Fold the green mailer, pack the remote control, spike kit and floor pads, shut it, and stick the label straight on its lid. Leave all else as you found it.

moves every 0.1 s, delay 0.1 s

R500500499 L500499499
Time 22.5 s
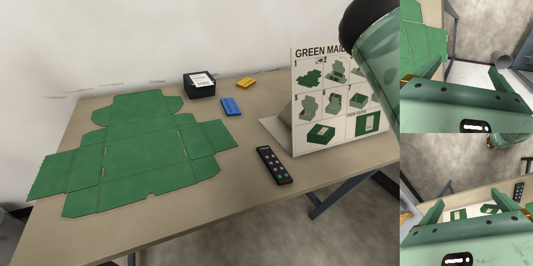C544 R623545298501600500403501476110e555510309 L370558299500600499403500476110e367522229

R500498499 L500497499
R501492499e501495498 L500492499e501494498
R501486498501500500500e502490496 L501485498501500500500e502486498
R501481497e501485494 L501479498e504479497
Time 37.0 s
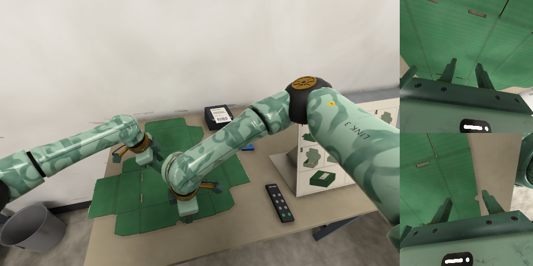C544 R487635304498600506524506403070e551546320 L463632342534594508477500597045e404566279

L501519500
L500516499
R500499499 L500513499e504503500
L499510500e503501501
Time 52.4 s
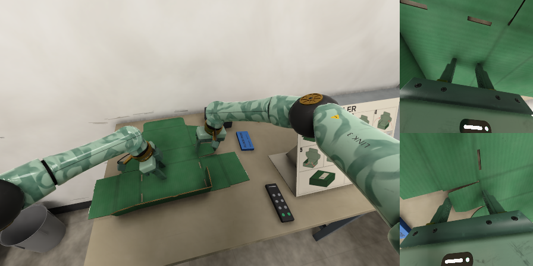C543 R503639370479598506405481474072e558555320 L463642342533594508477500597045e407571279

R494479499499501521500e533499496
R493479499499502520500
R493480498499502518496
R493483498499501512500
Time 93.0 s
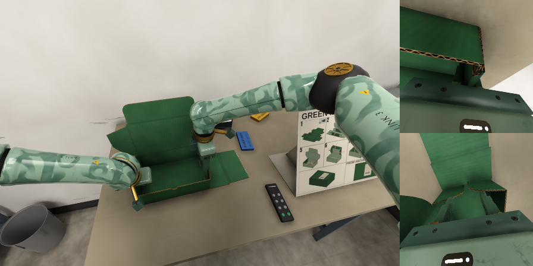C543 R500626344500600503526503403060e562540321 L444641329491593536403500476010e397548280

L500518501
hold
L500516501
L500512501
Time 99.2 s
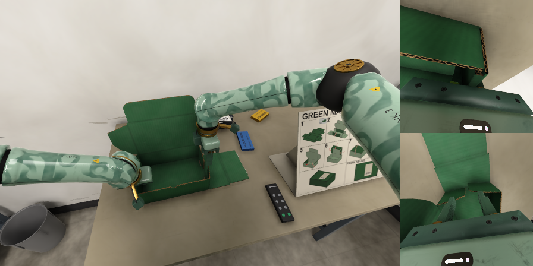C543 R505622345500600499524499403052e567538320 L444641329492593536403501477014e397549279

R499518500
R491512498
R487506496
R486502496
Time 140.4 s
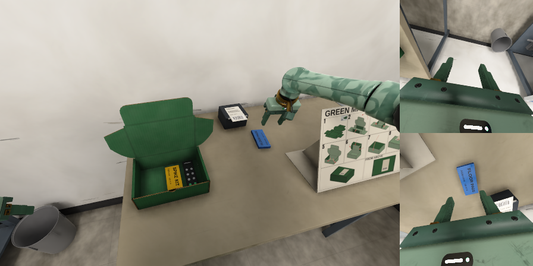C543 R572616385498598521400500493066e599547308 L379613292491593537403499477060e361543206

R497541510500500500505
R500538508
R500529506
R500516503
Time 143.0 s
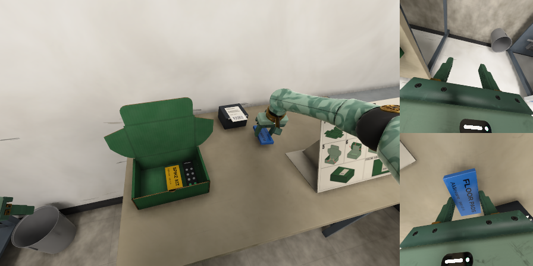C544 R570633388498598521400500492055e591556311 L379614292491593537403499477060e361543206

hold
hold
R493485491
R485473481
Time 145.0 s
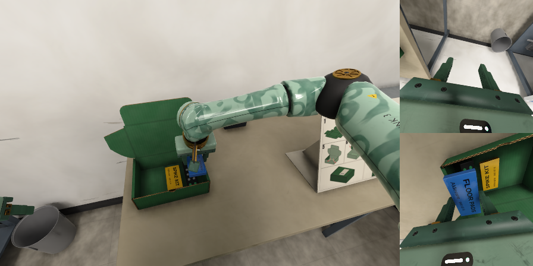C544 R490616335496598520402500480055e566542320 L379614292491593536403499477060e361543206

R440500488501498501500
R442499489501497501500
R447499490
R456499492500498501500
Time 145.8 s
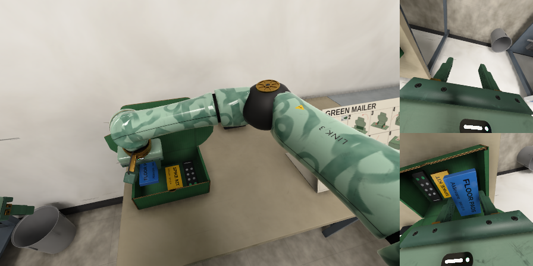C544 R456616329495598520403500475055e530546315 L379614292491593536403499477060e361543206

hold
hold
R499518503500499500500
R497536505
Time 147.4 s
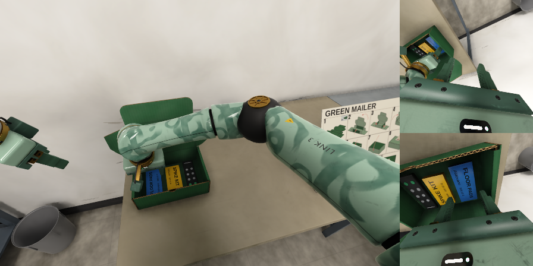C544 R455624330493598520404499472061e528553314 L414579312506593537411488545053e365527233

R531454510501482502500 L550474528500524503500
R542463514502474503497 L552477529501524504500
R548473516502470504500 L553480530500524504500
R549476517502469504497 L552480532500524504497
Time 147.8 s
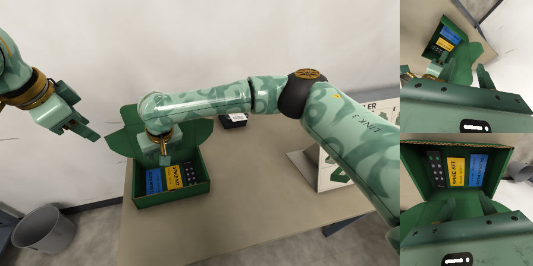C544 R469606335484597519417497445054e547542320 L436568324513594533434484573050e376517252

R549479517502470503500 L548484535501524503500
R549479517503470503497 L540487538501524503500
R548480516502470504500 L523494538501520503500
R548479517502469504497 L508500534501515502500
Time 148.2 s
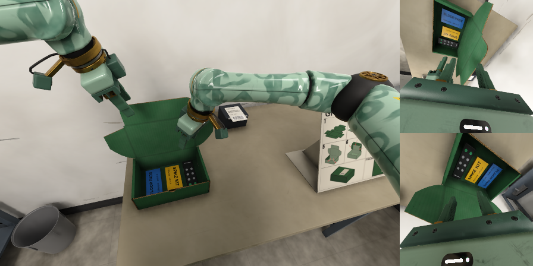C544 R487598341472595514444496417048e574543318 L453562337519595527461482590047e393515270

R546478519503469504500 L499502521501508501500
R543478521503470503497
R532481526502470503500
R518487531502471504500
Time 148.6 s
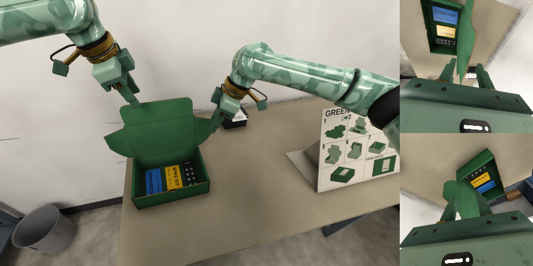C544 R509587351462592501492497400042e591545313 L455562347521595524475481595047e400518277

R502495531502476503500
R492501527501482502500
R491501516501490501500
R496500505501497500497
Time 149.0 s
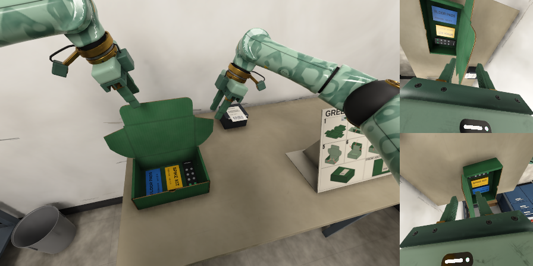C544 R509585363459590488525499403042e582546316 L455562347521595525475481595047e400518276

R500500500501500500497
hold
hold
hold
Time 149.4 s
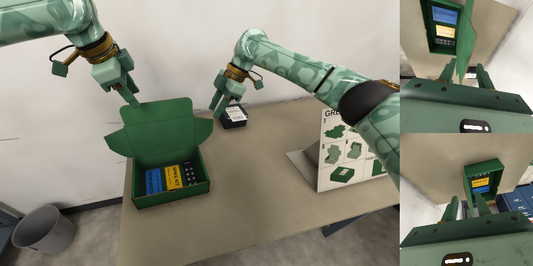C544 R509586364459590489527500404039e580546317 L455562347520595525475481595047e399518277

hold
hold
R501499498 L500499500
L500499500
R500499499
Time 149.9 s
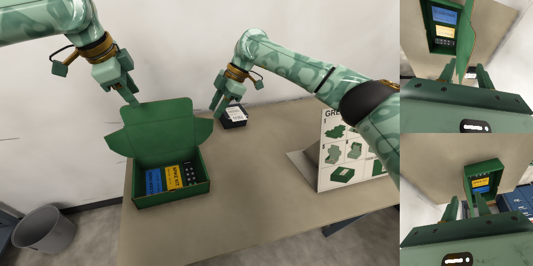C544 R509586363459591489526500404039e580546317 L455562347521595525475481595047e400518277

hold
hold
L502508503499500500495
L504517506499500500485
L505522505
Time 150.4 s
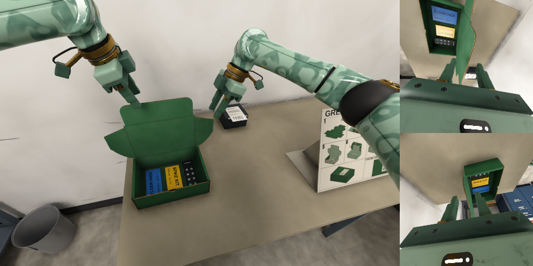C543 R509585363459591489526500404039e580546317 L456565348521595524475482595033e400519277

L505521501500500500484
L505515495
L505509491500500500484e496499497
L503504492
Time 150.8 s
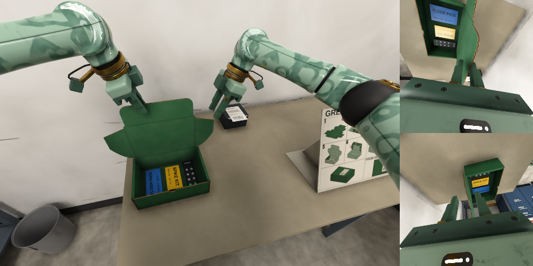C544 R509585363459591489526500404039e580546316 L458572348521595524475482595004e401523279

L502502496
L501502497503500501500
L502503493508500502500
L504506484520500506500
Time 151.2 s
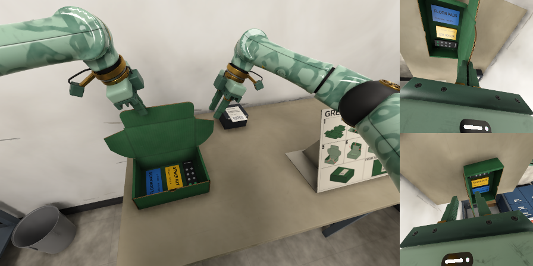C544 R509586364459591489526500404039e580546317 L458573346520594527475479594002e399522278

L506509476531500509500
L507513473536500511500
Re501500500 L507516476538501512500e493514499
L506518479539501512500e503531511
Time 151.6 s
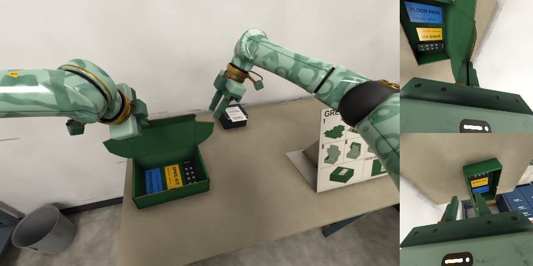C543 R509586364459591489526500404039e580546317 L461576336509574566480436574002e391521272

L506521482543501513500
L506522486544501513500
L505520489541501511500
L504517492537500510500e520560507
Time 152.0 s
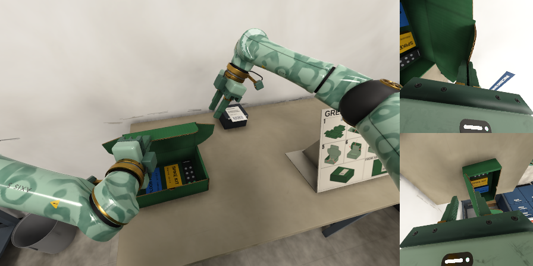C544 R509586364459591489526500404039e580546317 L463584329501520598494402520002e394541278

L503513496530500509500e517541503
L502509498522500507500e513527501
L499500501504500502500
L498491506486500497500
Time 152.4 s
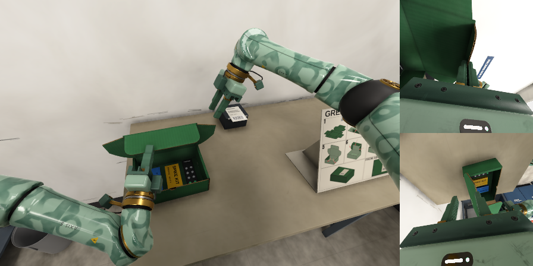C544 R509586364459591489526500404039e580546317 L463589328501483599504402483002e401560279

L495483514469500492500e485445500
L494478520458500489522e481420493
L492478524455500489500e482415483
Re500500500 L492480524459500489530e489430479
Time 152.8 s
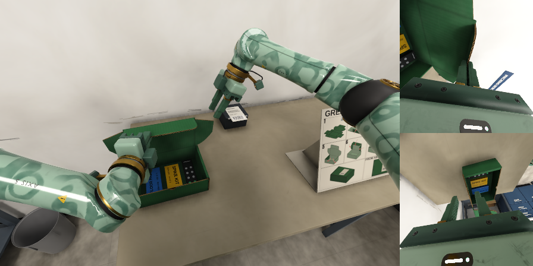C544 R509586364459591489526500404039e580546317 L461582335501532595492406532017e396539278

L495478512469500490500
L497476495478500492500
L486473482480501493500
L472471476478502491503
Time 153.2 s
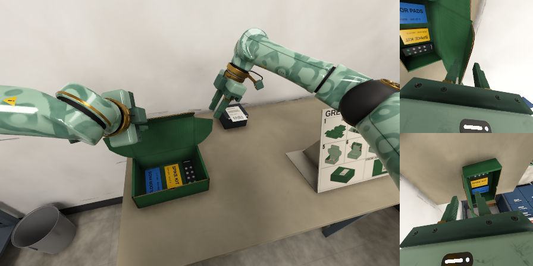C544 R509586363459591489526500404039e580546316 L459573337508568573482429568032e392516270

L457477478476502488500
L447487485474502486500
R499500501 L445503497473502486500
R500500503 L448518509473503487504
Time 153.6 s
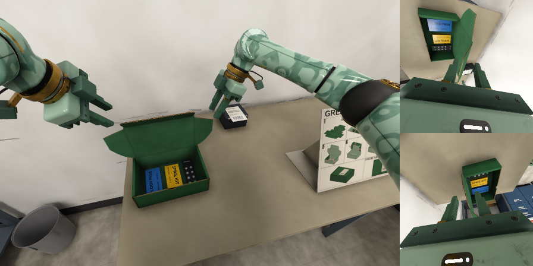C543 R509585364459591489526500404039e580546317 L440564330524586545474461588035e379512254

R500500504 L457532519475503488500
R499500504 L467539524479502490500
R499500503 L483541523487501494500
R499499502 L496538519494500498500
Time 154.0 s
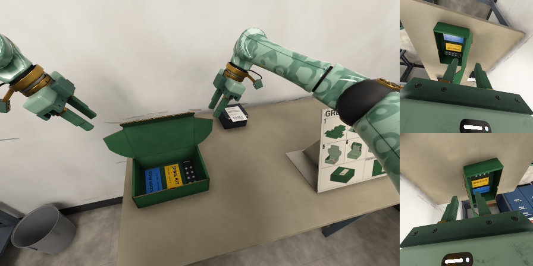C544 R508586365459591489526500404039e579546317 L423577338540590514474497597039e379523260

R500499501 L502525510
L502510503500500501500
hold
hold
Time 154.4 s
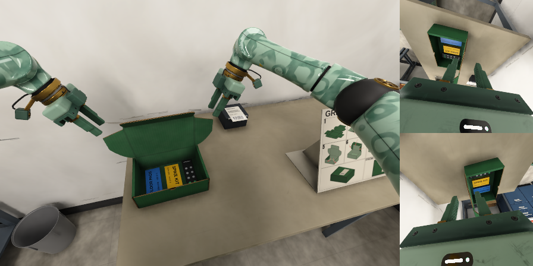C544 R508586366459591489526500404039e578546317 L424585343541590511475500597039e383530266

hold
hold
L500500499
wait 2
R496510495503501500500 L506512495502499501500
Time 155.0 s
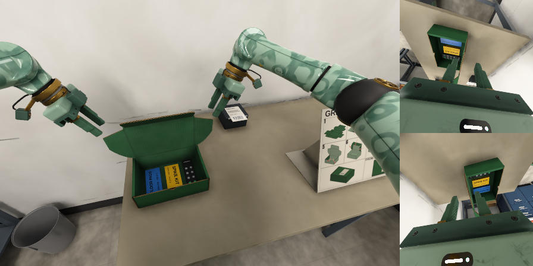C544 R508586366459591489526500404039e578546317 L424586343541591511474500597039e383530266

R493520490505501501491 L513523492504498501491e493503493
R492522491 L513524494e496505496
R492518496501500501486 L509517499502500500481
R494512499 L505511502
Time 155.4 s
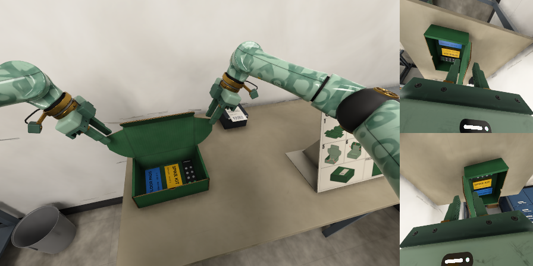C543 R505593363458591493525504403017e580550316 L428594341540590515473496596017e381531265

R497505499500500500484 L502505501500500500484
R500501499 L501501500
R500500498500502500500 L501500498500498500500
R500500496500510500500 L502500496500491500500
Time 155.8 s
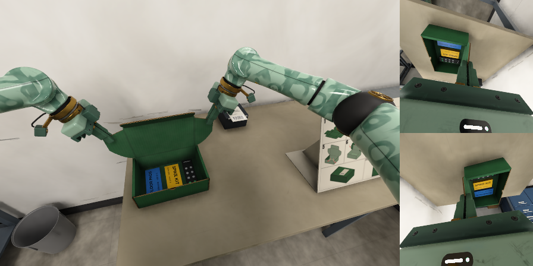C544 R504596363458590493525505403002e580552316 L429596341540590516472495596002e382533266

R501500492500519501500 L504500493500482499500
R501500488500526501500 L506500490500475499500
R499500486499530501500 L508500488500470499500
R497500486498533501500 L510500489500467499500
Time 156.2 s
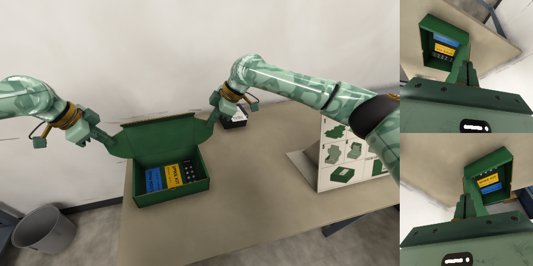C544 R505596359456590507494505400002e587552314 L430596338535590528446495584002e379530262

R496500486498534501500 L511500490500466498500
R494500486499535501500 L513500491500465498500e509480504
R493500486499535501500 L514500492500465498500e514483510
R491501487500534502500 L515501493501466498500
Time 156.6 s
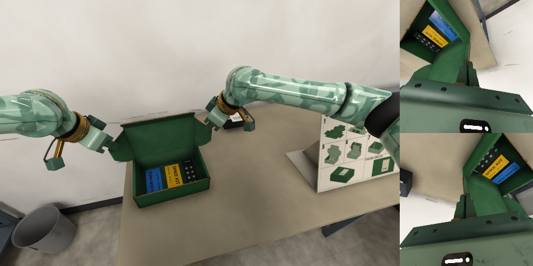C544 R503596354463589528445504416002e591549312 L435597334518589542411497545002e379522260

R490502487501534503500 L516502493503466499500
R489502487503533504500 L517502493504467498500
R490503487505531505500 L517503493506469498500
R491506485509527507500 L515506492510472499500
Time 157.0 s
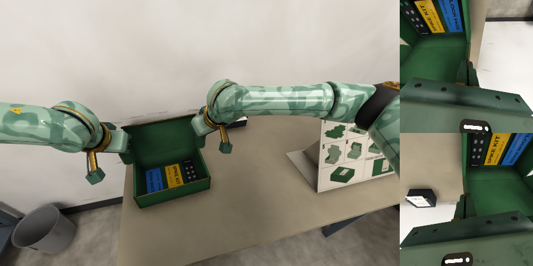C544 R499597348478586546411502454002e585546315 L441597331496586551400498496002e389515267

R494509484513522508500 L514510489515477500500e527509524
R498513482518514508500e486515503 L511514485519486502500e515528521
R502517481521506507500e492523499 L508518482522495504500e507545519
R503520481521501505500 L506522481521500504500e504556515
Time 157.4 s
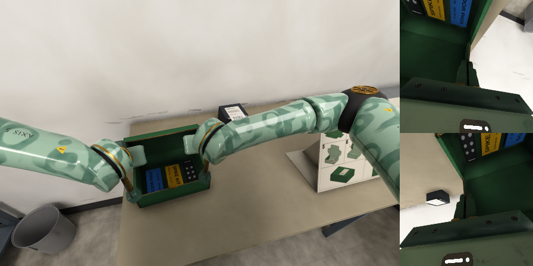C544 R497601341485570569402497481002e576550317 L445602326478570568405501467002e399519277

R504523483518500504500 L507524483518501504500e500566509
R503525485516499504500e498538490 L506527485516501503500e493580497
R502525488515499503500e502543485 L505528487514501503500e489583485
R502524491513499502500e502541483 L503527490512501503500e493569481
